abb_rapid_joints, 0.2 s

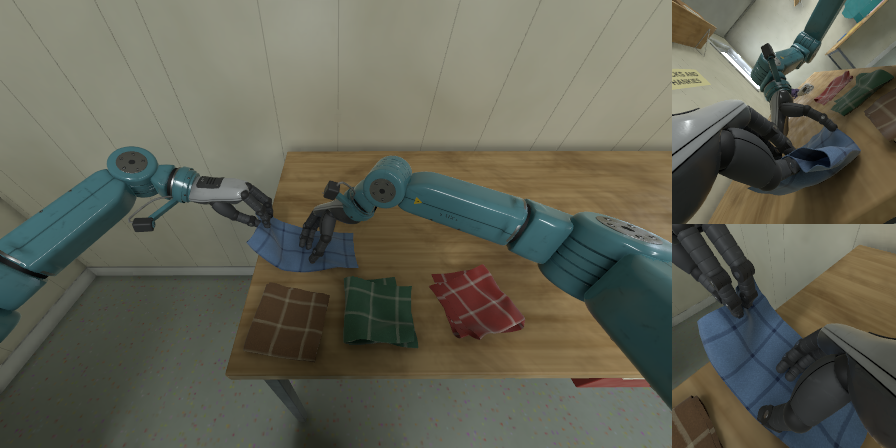R joints 87 21 -78 88 -99 57 -122, 534 56 828, -46 46 -76, 88 37 -31, 44, tips 15 17 124, 21 76 125, 4 76 125. L joints 70 45 -48 83 124 -68 -67, 563 150 880, 3 -50 -86, -5 86 -50, 0, tips 17 -43 122, 22 -56 125, 4 -52 123. Torso joints 173. Base. Head 0 45. Camera 211 0 1227, 71 0 -71, 0 -100 0
T_ROB_R: MoveAbsJ [87.4,21.4,-78.4,88.5,-99.2,57.4,-122.2], vmax, fine, tool0;
T_ROB_R: g_MoveTo 43.9;
T_ROB_R: Set_thumb [15.0,17.2,124.3];
T_ROB_R: Set_index [21.0,76.1,125.2];
T_ROB_R: Set_middle [4.2,76.0,124.9];
T_ROB_L: MoveAbsJ [69.9,45.3,-48.3,83.4,123.8,-67.9,-66.6], vmax, fine, tool0;
T_ROB_L: g_MoveTo 0.0;
T_ROB_L: Set_thumb [16.7,-43.3,122.5];
T_ROB_L: Set_index [21.7,-55.7,124.7];
T_ROB_L: Set_middle [4.0,-52.0,123.1];
Set_torso [172.5];
Set_base [0.0,0.0,0.0];
Set_head [0.0,44.9];

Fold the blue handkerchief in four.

T_ROB_R: g_MoveTo 44.4;
T_ROB_R: Set_thumb [15.2,17.0,124.3];
T_ROB_R: Set_index [20.9,75.6,125.2];
T_ROB_R: Set_middle [4.1,77.0,125.3];
T_ROB_L: MoveAbsJ [75.0,44.4,-51.7,85.7,118.3,-68.3,-59.2], vmax, fine, tool0;
T_ROB_L: Set_thumb [20.5,-74.6,104.5];
T_ROB_L: Set_index [19.4,-31.8,112.8];
T_ROB_L: Set_middle [4.8,-43.9,118.9];
Set_base [0.0,-0.1,0.0];
